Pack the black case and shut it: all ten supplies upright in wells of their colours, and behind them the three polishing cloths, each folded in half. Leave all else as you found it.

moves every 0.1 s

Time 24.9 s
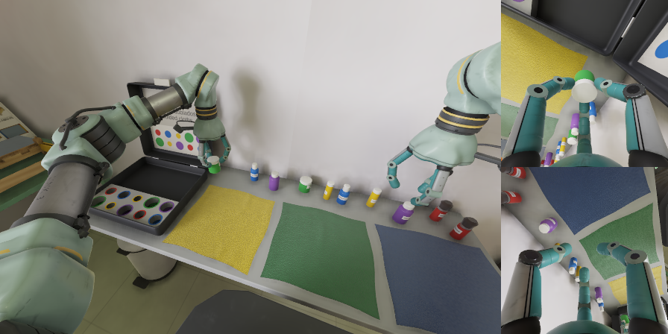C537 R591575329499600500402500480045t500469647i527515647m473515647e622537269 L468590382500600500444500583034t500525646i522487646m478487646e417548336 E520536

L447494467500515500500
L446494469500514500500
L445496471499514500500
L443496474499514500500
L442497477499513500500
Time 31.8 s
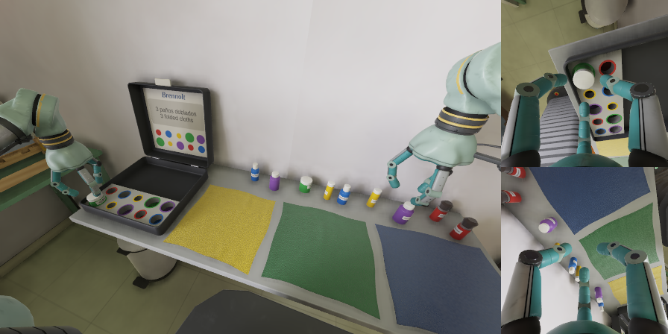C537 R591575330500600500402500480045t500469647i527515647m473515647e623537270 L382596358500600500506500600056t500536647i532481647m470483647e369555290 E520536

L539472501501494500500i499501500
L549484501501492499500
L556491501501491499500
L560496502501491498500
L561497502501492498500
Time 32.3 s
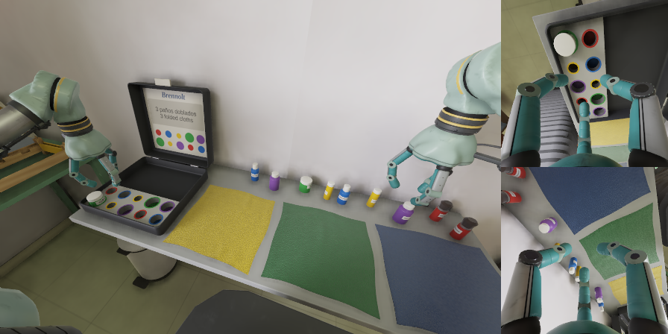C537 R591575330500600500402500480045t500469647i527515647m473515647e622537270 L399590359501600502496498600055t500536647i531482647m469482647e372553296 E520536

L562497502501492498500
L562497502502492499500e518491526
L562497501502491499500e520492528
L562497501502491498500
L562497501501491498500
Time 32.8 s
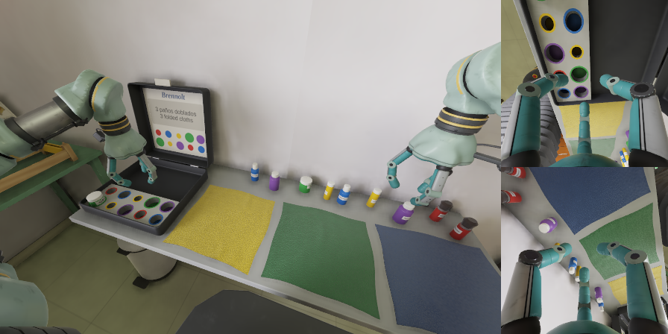C537 R591575330500600500402500480045t500469647i527515647m473515647e622537270 L423589360502600504485496599055t500536647i531482647m469482647e378550306 E520536

L562498502501492498500
L561497502501492498500
L561498502502492498500
L562497502502491498500
L562498502502491499500
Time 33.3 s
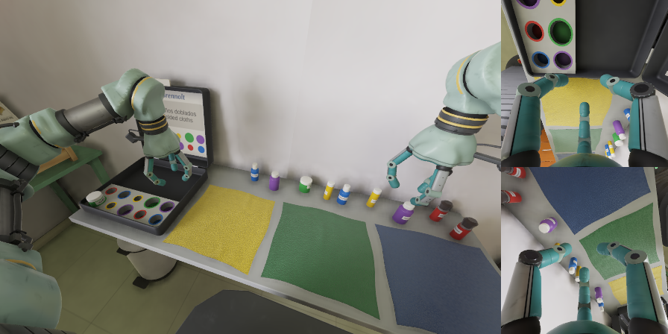C537 R591575330500600500402500480045t500469647i527515647m473515647e622537270 L447589361503600506474495596055t500536647i531482647m469482647e390549318 E520536

L562497502501491499500
L562498501501492499500
L562497501502492498500
L562497501502492498500
L561497502502491498500
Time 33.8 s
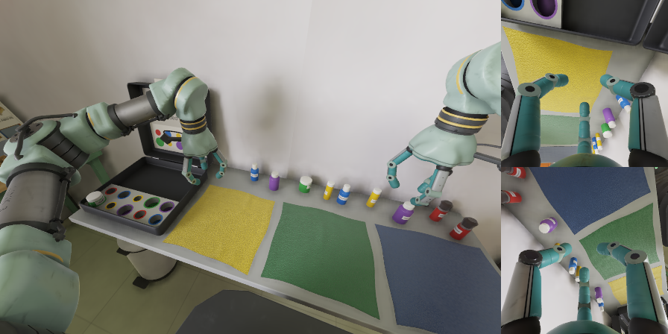C537 R591575329500600500402500480045t500469647i527515647m473515647e622537270 L471588363504600508463494593055t500536647i531482647m469482647e406549330 E520536

L561497502502491498500
L561498502502489498500
L561498502502488498500
L561499503502487498500
L561500504502487498500
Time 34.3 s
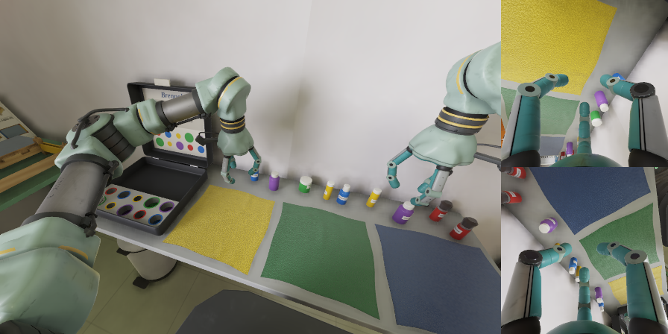C537 R591575329500600500402500480045t500469647i527515647m473515647e622537270 L494588364505599511449493586055t500536647i531482647m469482647e427548339 E520536

L561502505502489498500
L561504506502492498500
L560506508502495499500
L559508510502496499500
L558509512502496499500
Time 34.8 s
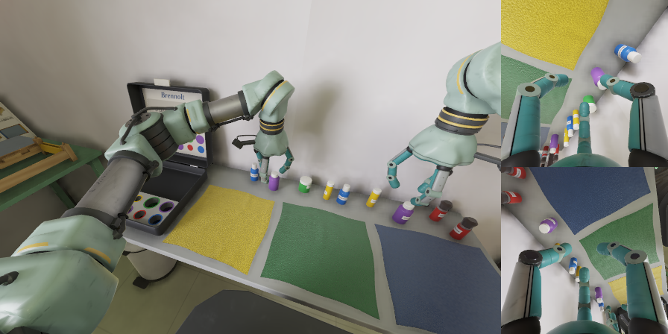C537 R591575329500600500402500480045t500469647i527515647m473515647e622537270 L518590367505599514440492580055t500536647i531482647m469482647e449549342 E520536

L557511512502496499500
L556513513502496499500
L553514514502496499500
L547514513
L539511511501497498500
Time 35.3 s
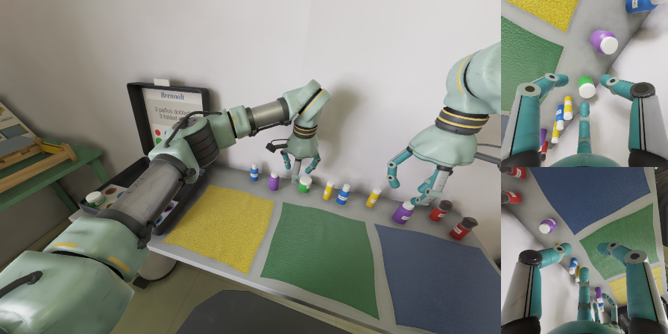C537 R591575329500600500402500480045t500469647i527515647m473515647e622537270 L540595373505599515436491576055t500536647i531482647m469482647e472551340 E520536

L528508508501497499500
L519505506
L510502503
L504500501501499499500
L501499499501500499500
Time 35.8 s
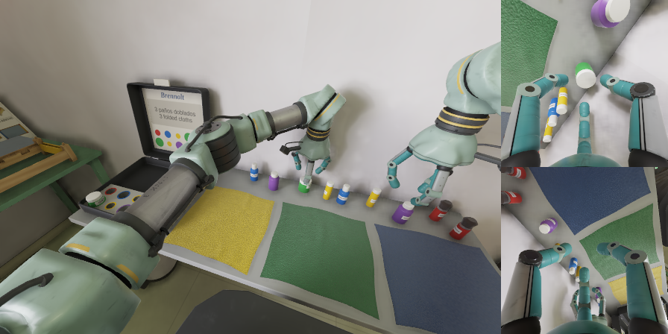C537 R591575329499600500402499480045t500469647i527515647m473515647e622537269 L548598375505599516434491574055t500536647i531482647m469482647e481552337 E520536

L499499499
hold
hold
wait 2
L497499499
hold
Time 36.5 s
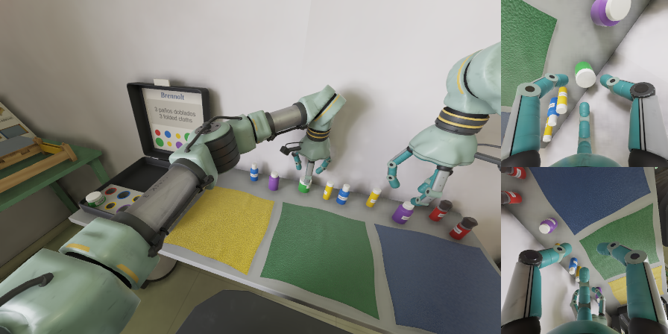C537 R591575329499600500402499480045t500469647i527515647m473515647e622537269 L548598375505598517434491574055t500536647i531482647m469482647e481552337 E520536

hold
hold
L498499499
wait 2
L499500499
L499501499
L499504500
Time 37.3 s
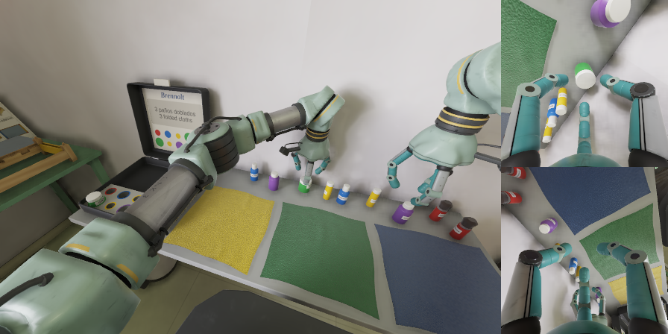C537 R591575329499600500402499480045t500469647i527515647m473515647e622537269 L548598375505598517434491574055t500536647i531482647m469482647e481552337 E520536

L499507501
L499511502
L499514502
L500516502
L500516502
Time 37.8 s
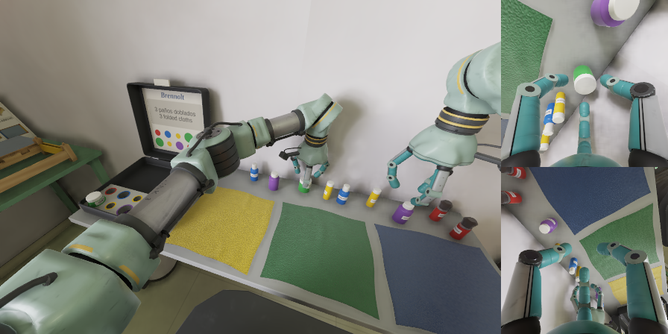C537 R591575329499600500402499480045t500469647i527515647m473515647e622537269 L548604376505598517434491574055t500536647i531482647m469482647e481555337 E520536

L500515502
L499513502
L499509502
L499506501
hold
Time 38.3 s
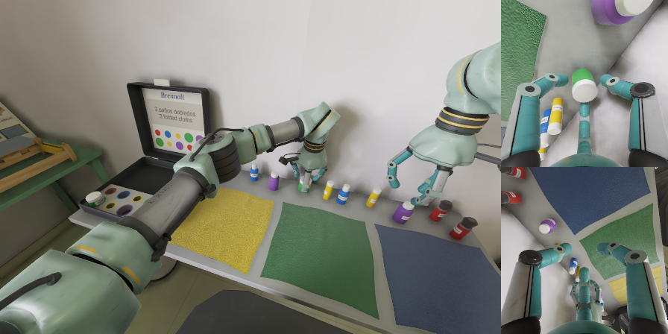C537 R591575329499600500402499480045t500469647i527515647m473515647e622537269 L548608377505598517434491574055t500536647i531482647m469482647e482558337 E520536

hold
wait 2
Lt500495500i495503500m505503500
hold
Lt500495500i495503500m505503500
Lt500495500i495503500m505503500
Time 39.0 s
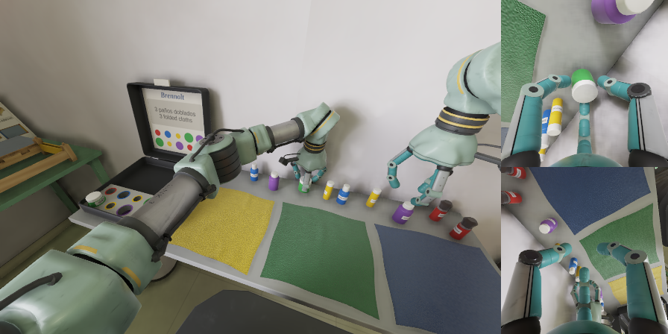C537 R591575329499600500402499480045t500469647i527515647m473515647e622537269 L549609378505598517434491574045t500531647i527484647m474485647e482559337 E520536

Lt500495500i495503500m505503500
Lt500495500i495503500m505503500
Lt500498500i495503500m501500500
Lt500497499i496502498m504502498
L498499499t500493497i491505496m510506496
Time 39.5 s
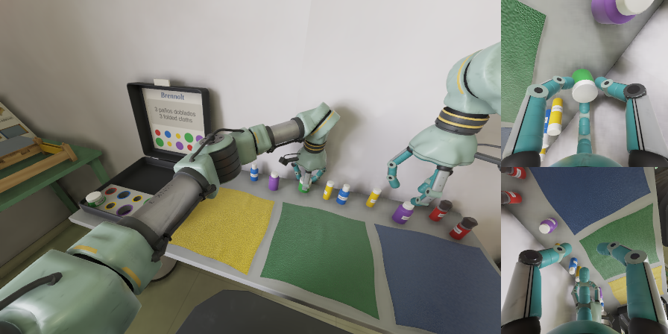C537 R591575329499600500402499480045t500469647i527515647m473515647e622537270 L549609378505598517434491574037t500527647i523487647m477487647e482559337 E520536

Lt500492497i490506495m512507495
Lm511506496
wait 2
L498495498m510506496
L498490498
L498480497
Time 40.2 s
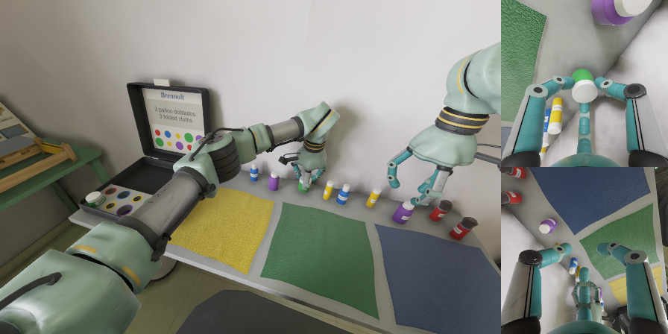C537 R591575329499600500402499480045t500469647i527515647m473515647e622537269 L548607377505598517434491574035t500526646i522487647m478488647e482558337 E520536

L498470496
L496458495
L491451493
L477455491
L462465490
